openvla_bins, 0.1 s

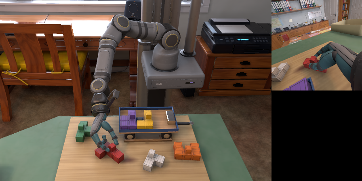R -81 180 790, 61 78 -13, -67 42 -61, 15, tips 13 19 105, 13 57 106, 5 37 62. Camera 1519, 2 -81 -58

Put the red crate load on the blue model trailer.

128 128 128 128 128 128 24 128 130 128 128 127 128 128 128 128
